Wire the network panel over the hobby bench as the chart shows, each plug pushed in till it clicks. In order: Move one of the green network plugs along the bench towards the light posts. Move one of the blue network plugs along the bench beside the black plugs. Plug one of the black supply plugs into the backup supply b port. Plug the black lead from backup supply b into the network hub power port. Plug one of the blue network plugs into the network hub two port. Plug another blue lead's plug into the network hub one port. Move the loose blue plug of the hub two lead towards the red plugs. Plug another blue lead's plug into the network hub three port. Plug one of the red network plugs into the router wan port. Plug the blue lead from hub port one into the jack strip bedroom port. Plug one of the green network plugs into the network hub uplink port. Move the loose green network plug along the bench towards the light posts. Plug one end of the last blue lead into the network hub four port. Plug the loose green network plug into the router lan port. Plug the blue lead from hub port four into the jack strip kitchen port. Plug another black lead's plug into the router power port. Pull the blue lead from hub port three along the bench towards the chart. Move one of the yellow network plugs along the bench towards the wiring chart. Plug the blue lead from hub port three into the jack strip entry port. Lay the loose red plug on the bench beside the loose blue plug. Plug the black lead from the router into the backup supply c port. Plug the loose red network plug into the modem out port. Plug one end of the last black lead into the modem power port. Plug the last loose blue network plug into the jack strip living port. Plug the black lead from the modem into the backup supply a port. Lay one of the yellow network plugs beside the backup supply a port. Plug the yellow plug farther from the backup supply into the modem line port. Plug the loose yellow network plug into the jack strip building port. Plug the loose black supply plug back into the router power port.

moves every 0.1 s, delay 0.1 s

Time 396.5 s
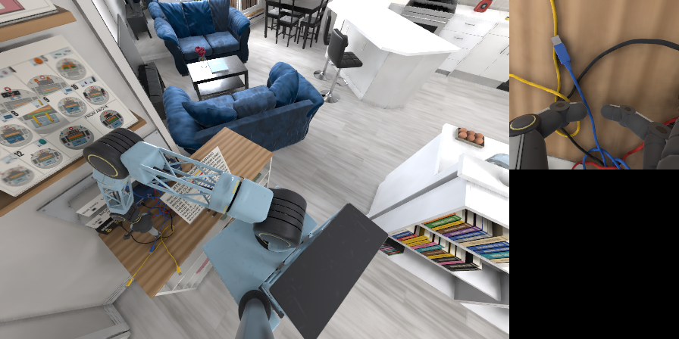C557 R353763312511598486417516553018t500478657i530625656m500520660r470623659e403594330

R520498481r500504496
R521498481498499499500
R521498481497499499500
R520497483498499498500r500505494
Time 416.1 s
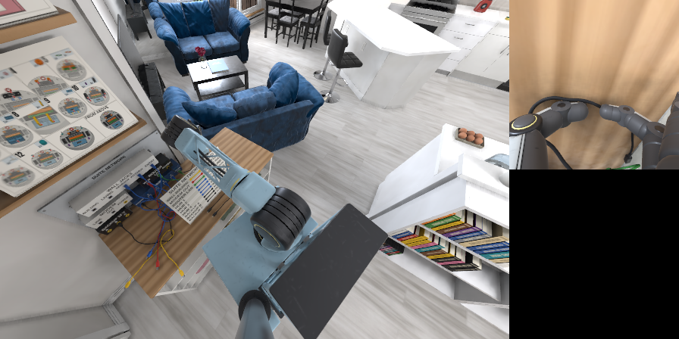C557 R405767445502597476589487456015t500480657i530623658m500518660r470625657e428624379

R518500524500501500500
R518500525500502501500
R517500524
R517500524500501500500
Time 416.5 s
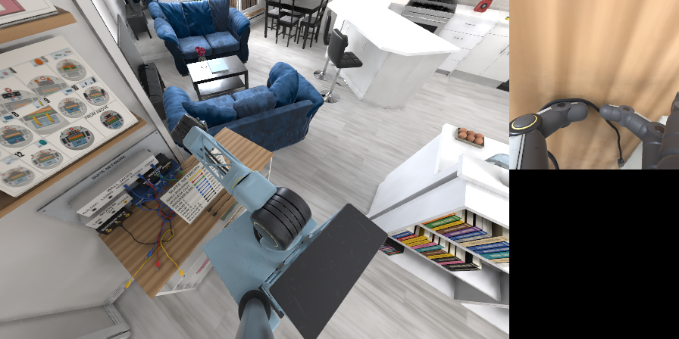C557 R413767455501597476588487454015t500480657i530623658m500518660r470625657e436628385

R516500526
R516500526t500499501
R516501526500501500500
R515501525
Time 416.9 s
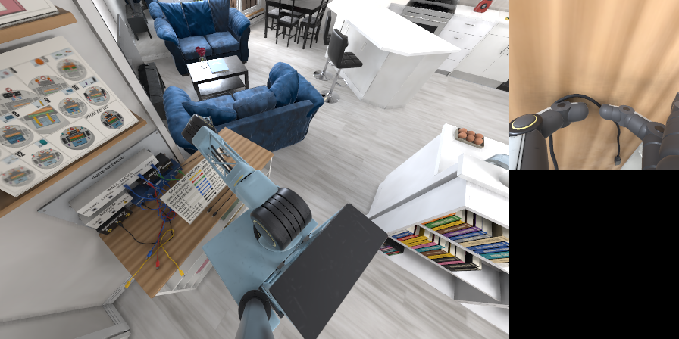C557 R420767466501597476588487454015t500479658i530623658m500518660r470625657e444635392

R513501522
R509500517501501500500
R505500510
R502495501500501501500
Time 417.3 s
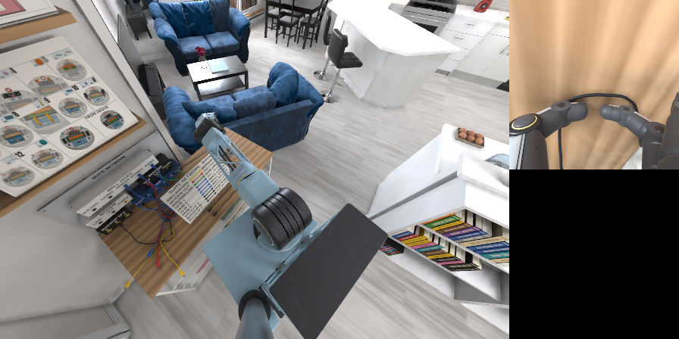C557 R424767474501597476587487453016t500479658i530623658m500518660r470625657e450640395

R500488493498500502500
R500480485497498503500
R503477478496496504500e491461498
R505476473495495504500
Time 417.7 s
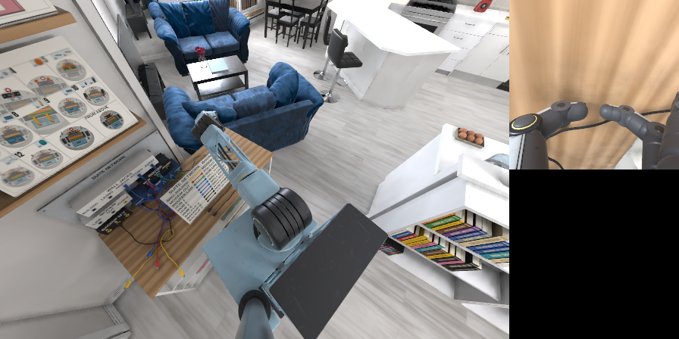C557 R425761470498596473589490455016t500479658i530623658m500518660r470625657e447628394

R506479471494495503500
R505484470494495503500
R504488471494496502500t500500499
R504492478495497501500
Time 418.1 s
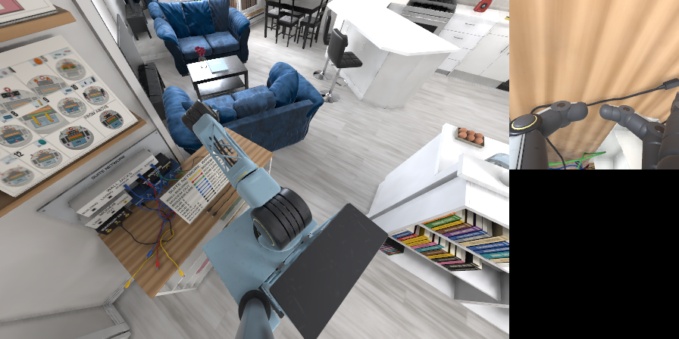C557 R427753458495594466592492462016t500479658i530623658m500518660r470625657e444613392

R503496485496497501500
R501499493
hold
hold
